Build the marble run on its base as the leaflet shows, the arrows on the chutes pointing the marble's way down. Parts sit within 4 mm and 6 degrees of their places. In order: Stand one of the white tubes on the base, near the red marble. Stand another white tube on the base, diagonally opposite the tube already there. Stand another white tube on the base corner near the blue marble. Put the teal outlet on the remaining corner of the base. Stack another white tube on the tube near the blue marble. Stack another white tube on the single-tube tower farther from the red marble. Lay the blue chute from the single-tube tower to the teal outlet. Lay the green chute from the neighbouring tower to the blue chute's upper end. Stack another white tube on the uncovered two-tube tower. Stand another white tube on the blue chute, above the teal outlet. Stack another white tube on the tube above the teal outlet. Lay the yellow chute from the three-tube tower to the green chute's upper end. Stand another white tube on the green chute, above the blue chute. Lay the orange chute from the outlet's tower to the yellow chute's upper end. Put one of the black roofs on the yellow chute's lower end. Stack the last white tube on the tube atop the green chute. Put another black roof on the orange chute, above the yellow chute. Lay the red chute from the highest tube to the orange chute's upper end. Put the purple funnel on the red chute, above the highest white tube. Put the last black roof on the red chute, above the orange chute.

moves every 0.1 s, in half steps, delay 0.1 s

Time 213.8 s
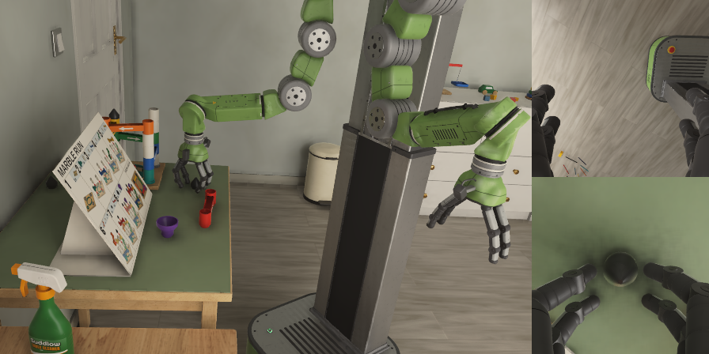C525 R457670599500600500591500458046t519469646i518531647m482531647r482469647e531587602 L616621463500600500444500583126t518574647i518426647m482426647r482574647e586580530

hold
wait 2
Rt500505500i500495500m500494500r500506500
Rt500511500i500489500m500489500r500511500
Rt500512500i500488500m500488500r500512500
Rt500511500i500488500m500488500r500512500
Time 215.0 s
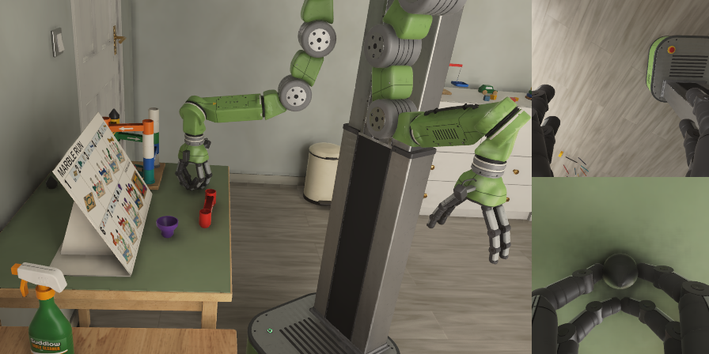C525 R457670599500600500591500458027t519479646i518522646m482505640r482495640e531587602 L616621463500600500444500583126t518574647i518426647m482426647r482574647e586580530

R500474500m500473483r500527483
R494446500
R484414496
R473392494
R463382490
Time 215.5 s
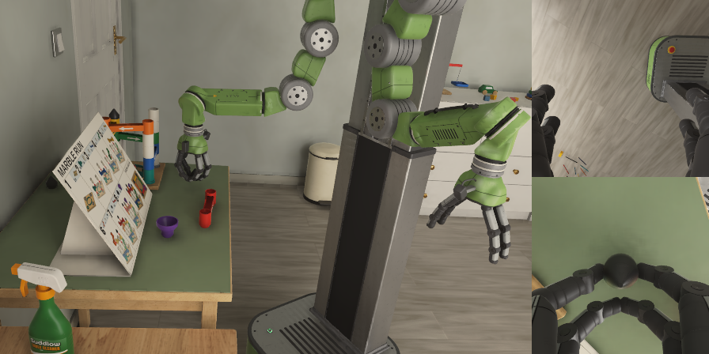C525 R456663599499600500591500458026t519479646i518522646m482505640r482495640e532586602 L616621463500600500444500583126t518574647i518426647m482426647r482574647e586580530

R457380488
R451380488
R448384488
R444388490
R440400491
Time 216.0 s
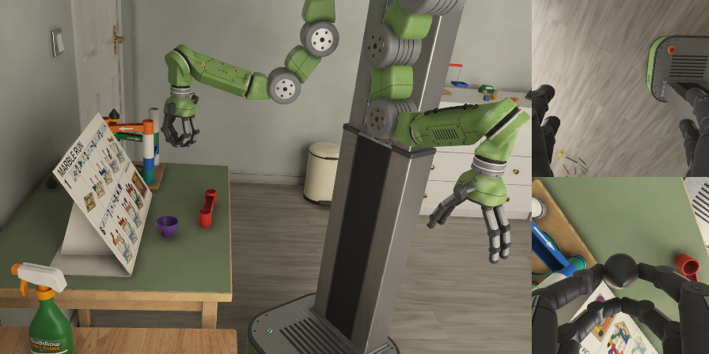C525 R446633597499600500591501458026t519479646i518522646m482505641r482495640e520581601 L616621463500600500444500583126t518574647i518426647m482426647r482574647e586580530

R440420494
R439440496
R433456496
R420466495
R401472493
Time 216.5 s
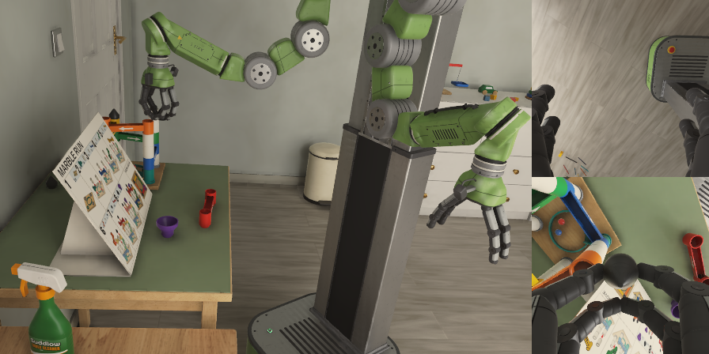C525 R428611594500600500591500458026t519479646i518522646m482505641r482495640e501571600 L616621463500600500444500583126t518574647i518426647m482426647r482574647e586580530

R384476494
R375480494
R381484494
R391486492
R413488491
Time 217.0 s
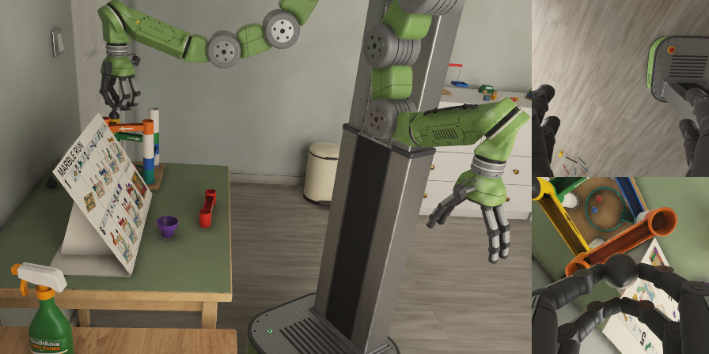C525 R399606593501600500591499458026t519479646i518522646m482505641r482495640e474557598 L616621463500600500444500583126t518574647i518426647m482426647r482574647e586580530

R442492493
R470496494
R490498496
hold
hold
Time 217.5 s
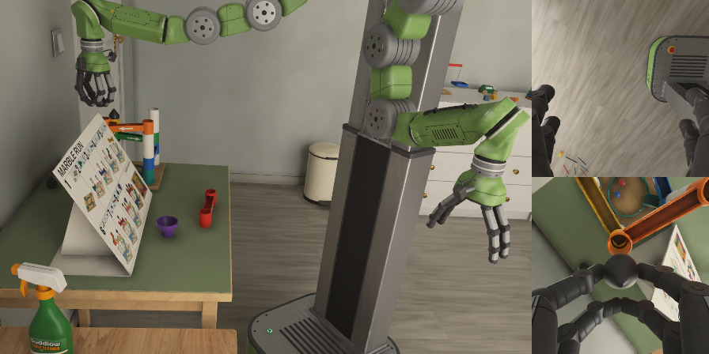C525 R385604591500600500591499458026t519479646i518522646m482505641r482495640e462543597 L616621463500600500444500583126t518574647i518426647m482426647r482574647e586580530

hold
hold
hold
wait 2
R506506505
R508514510
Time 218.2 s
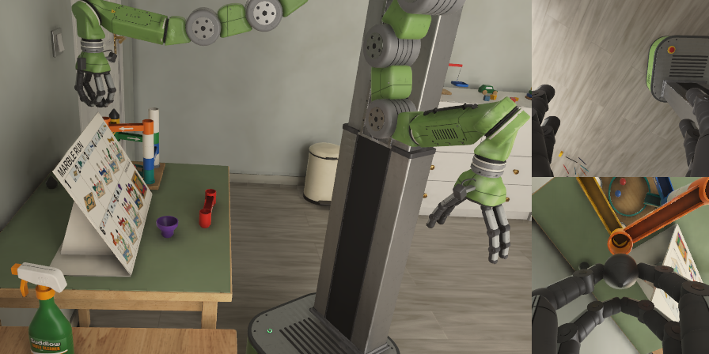C525 R385604591500600500591500458026t519479646i518522646m482505641r482495640e462544597 L616621463500600500444500583126t518574647i518426647m482426647r482574647e586580530

R509520511
R508522512
R508522512
R508522510
R506520505
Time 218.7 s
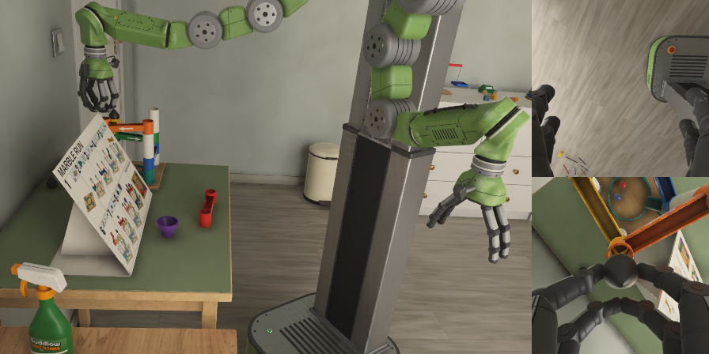C525 R386610594500600500591500458026t519479646i518522646m482505641r482495640e463547598 L616621463500600500444500583126t518574647i518426647m482426647r482574647e586580530

R504518501
R503514500
R503514500
R503514500
R503514500
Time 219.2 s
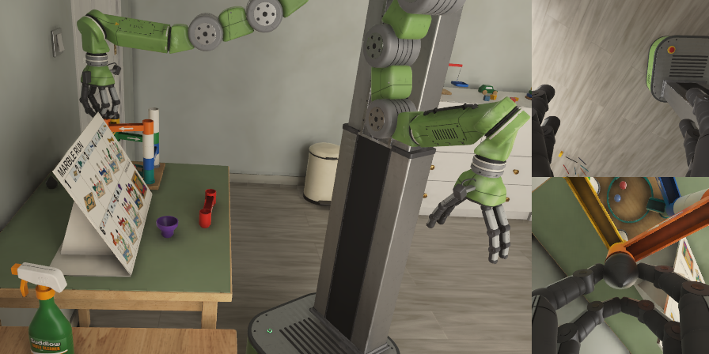C525 R386614594500600500591500458026t519479646i518522646m482505641r482495640e464548599 L616621463500600500444500583126t518574647i518426647m482426647r482574647e586580530

R504516501
R504518501
hold
hold
R504518501
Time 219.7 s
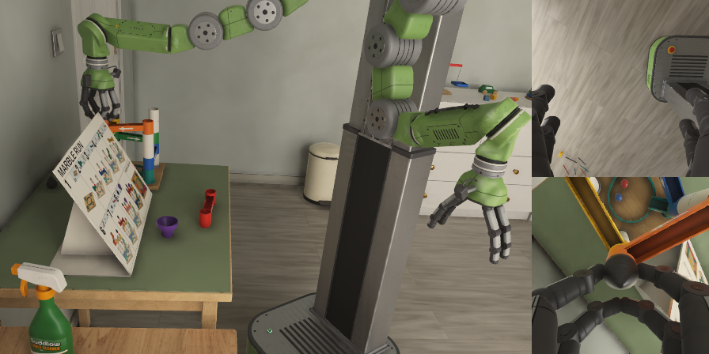C525 R386617594499600500591501458026t519480645i518522646m482505641r482495640e463547598 L617621463500600500444500583126t518574647i518426647m482426647r482574647e586580530

hold
R506516503t499525489i501463482m500479487r500521487
R506510503t500509497i500486496m500492496r500508496
R506502503t500499500i500500501m500500501r500500501
R504502501i500501500m500501500r500499500
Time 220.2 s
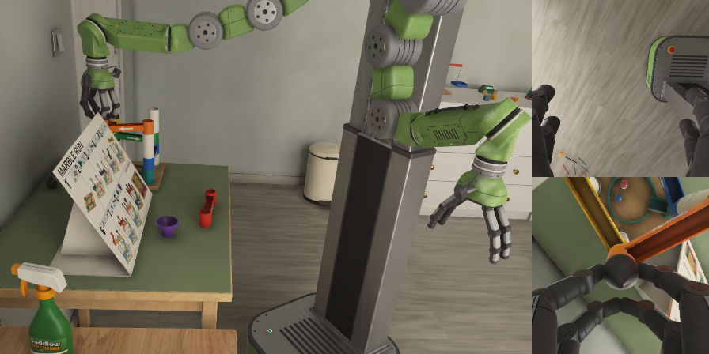C525 R386617594499600500591501458027t518479646i518522646m482505641r482495641e463547598 L616621463500600500444500583126t518574647i518426647m482426647r482574647e586580530

Rt500499500i500501500m500501500r500499500
R504500501t500499500i500501500m500501499r500499499
R504496501t500494500i500505500m500508501r500492501
Rt500489501i500509500m500518504r500482504
Rt500491500i500507499m500519504r500481504
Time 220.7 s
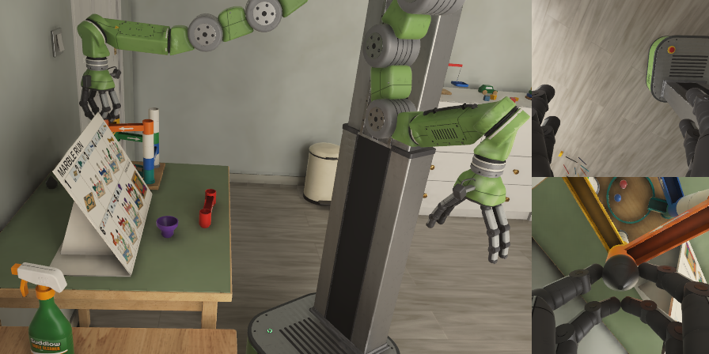C525 R386617595500600500591500458034t519475646i518526647m482509642r482491641e464548599 L616621463500600500444500583126t518574647i518426647m482426647r482574647e586580530

Rt500497500i500502500m500515503r500485503
Rt500501500m500509502r500491502
R503496500
R503482500
R503466500
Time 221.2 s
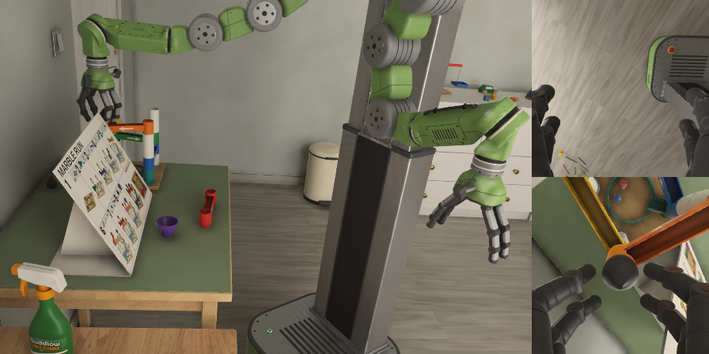C525 R386617595500600500591500458047t519468646i518531647m482530646r482470646e464548599 L616621463500600500444500583126t518574647i518426647m482426647r482574647e586580530

R506458500m500501500r500499500
R510460498
R515464495
R522468493
R529476492500498500500
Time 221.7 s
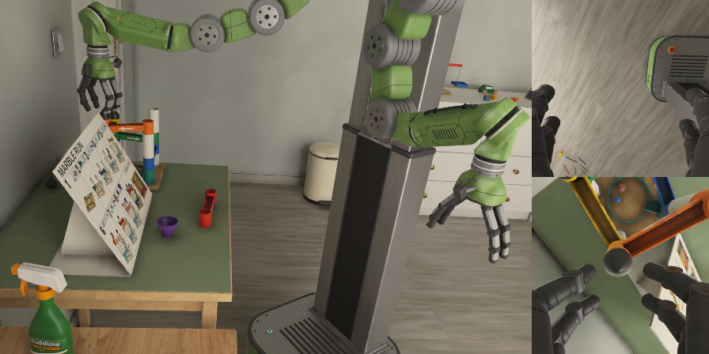C525 R388608594499600500591501458046t519469646i518531647m482531647r482469647e465549599 L616621463500600500444500583126t518574647i518426647m482426647r482574647e586580530

R534484490
R536490487501498499500
R539496487501496499500
R542504487
R549514482499494499500
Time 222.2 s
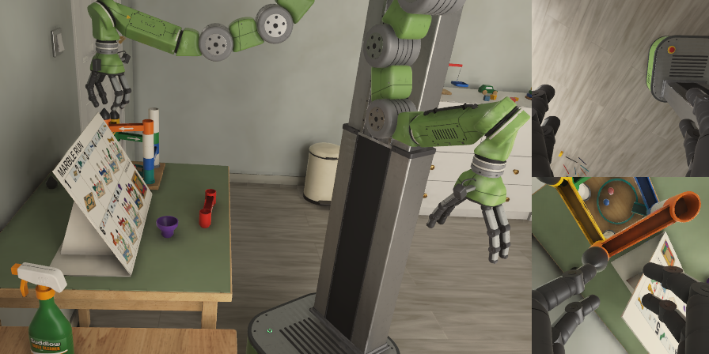C525 R395605592499600500591501459046t519469646i518531647m482531647r482469647e472555597 L616621463500600500444500583126t518574647i518426647m482426647r482574647e586580530

R567528474499492499500
R585544466500488500500
R596556463501484499500
R602562460501482499500
R603566458499482499500
